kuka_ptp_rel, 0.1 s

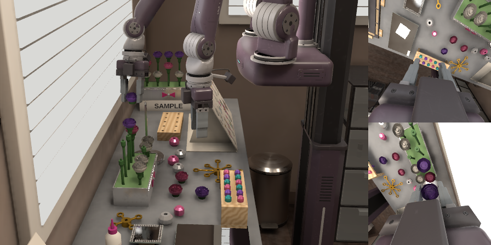R joints -28 55 5 82 17 32 -66, 493 81 261, 3 20 -98, 98 -19 0, 41. L joints 39 4 53 107 0 16 -25, 269 359 269, -1 -1 -100, 25 -97 0, 51. Torso joints 888. Base. Camera 249 1563 741, 5 -93 -35, -100 -5 0

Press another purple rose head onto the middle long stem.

R: PTP_REL {A1 -2.25, A2 2.38, A3 -1.40, A4 -3.83, A5 -1.59, A6 2.40, A7 4.78}
R: GRIP(31.0)
